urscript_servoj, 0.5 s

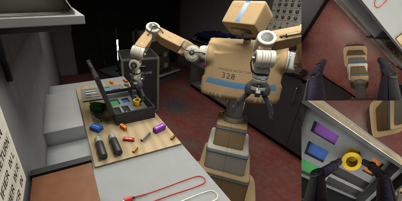R joints 22 116 -46 112 -60 14 26, 188 -590 77, 0 1 -100, 26 97 1, 46, tips 0 -31 146, 0 31 147. L joints 132 -6 -119 76 -67 48 -99, 405 59 228, 0 0 -100, 0 -100 0, 126, tips 0 75 146, 0 -74 147. Torso joints 510. Base. Camera 1298 -31 686, -83 -34 -45, -38 92 -1
servoj([0.3827, 2.0241, -0.8086, 1.9463, -1.0405, 0.2530, 0.4492]) # right
rq_move(162) # right
set_thumb([0.000, -0.031, 0.146]) # right
set_index([0.000, 0.031, 0.147]) # right
servoj([2.3113, -0.1107, -2.0786, 1.3276, -1.1754, 0.8332, -1.7229]) # left
rq_move(0) # left
set_thumb([0.000, 0.075, 0.146]) # left
set_index([0.000, -0.074, 0.147]) # left
set_torso([0.510])
set_base([0.000, 0.000, 0.0000])

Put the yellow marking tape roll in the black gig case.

servoj([0.3752, 1.9833, -0.8493, 1.9496, -1.0025, 0.1924, 0.4588]) # right
rq_move(192) # right
set_thumb([0.000, -0.019, 0.143]) # right
set_index([0.000, 0.013, 0.142]) # right
set_base([0.000, 0.000, 0.0002])
